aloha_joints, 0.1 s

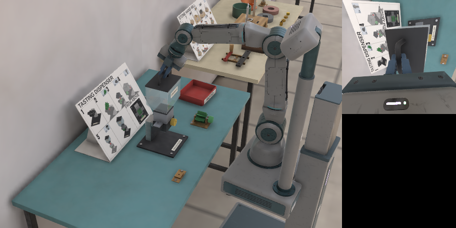R joints -12 -1 2 101 -3 55 -81, 524 104 1130, 43 6 -90, -90 -10 -43, 11. Torso joints 418. Base. Camera -384 1509 2092, 43 -70 -57, -85 -53 0
[-0.214, -0.025, 0.028, 1.754, -0.056, 0.968, -1.420, 0.10, 0.418, 0.000, 0.000, 0.000]

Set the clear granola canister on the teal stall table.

[-0.214, -0.027, 0.028, 1.733, -0.056, 0.991, -1.422, 0.00, 0.418, 0.000, 0.000, -0.001]
